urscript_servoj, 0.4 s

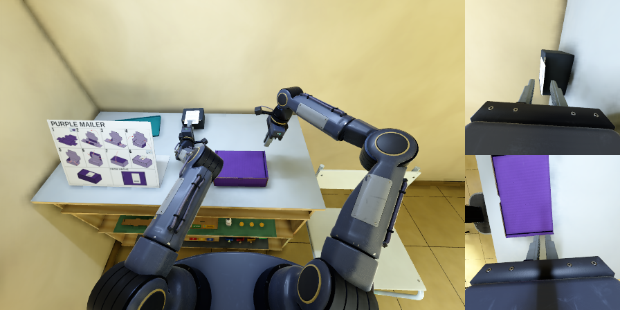R joints 22 59 56 68 -54 79 -57, 593 -149 169, 0 21 -98, 100 -2 0, 11. L joints -20 94 -62 64 16 -44 -56, 804 224 79, 100 4 -9, -9 -1 -100, 32. Torso joints 573. Base. Head 0 50. Camera 52 -1 741, 64 0 -77, 0 -100 0
servoj([0.3913, 1.0271, 0.9782, 1.1862, -0.9443, 1.3853, -1.0032]) # right
rq_move(230) # right
servoj([-0.3489, 1.6485, -1.0851, 1.1235, 0.2838, -0.7745, -0.9711]) # left
rq_move(181) # left
set_torso([0.573])
set_base([0.000, 0.000, 0.0000])
set_head([-0.0015, 0.8794])

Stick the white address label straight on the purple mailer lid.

servoj([0.3921, 1.0264, 0.9787, 1.1877, -0.9438, 1.3850, -1.0027]) # right
servoj([-0.2851, 1.6885, -1.0954, 0.9728, 0.3349, -0.7215, -1.0255]) # left
rq_move(188) # left
set_base([0.000, 0.000, -0.0001])
set_head([0.0000, 0.8794])
